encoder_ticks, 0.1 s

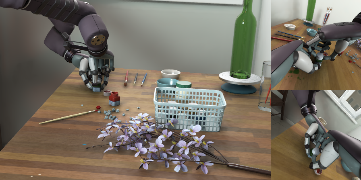R joints 44 61 57 88 -35 42 -61, 663 -193 26, 4 12 -99, 32 94 13, 14, tips 16 21 122, 16 63 123, 7 35 80, -9 32 70, -22 32 63. L joints 12 75 45 88 33 -21 -36, 653 -189 14, 2 -77 -63, -100 -4 1, 5, tips 16 -34 139, 16 -70 140, 7 -38 65, -9 -36 58, -23 -36 52. Torso joints 475. Camera 450 -1666 473, 22 93 -30, 97 -22 4
2553,2743,2691,3050,1652,2521,1358,14,16,21,122,16,63,123,7,35,80,-9,32,70,-22,32,63,2184,2907,2556,3046,2420,1807,1636,5,16,-34,139,16,-70,140,7,-38,65,-9,-36,58,-23,-36,52,475

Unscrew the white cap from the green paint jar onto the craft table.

2550,2744,2690,3046,1651,2524,1359,14,15,21,121,16,63,122,7,35,79,-9,32,69,-22,32,62,2183,2906,2556,3047,2420,1804,1635,0,17,-53,132,17,-48,133,7,-38,65,-9,-36,57,-23,-36,52,475
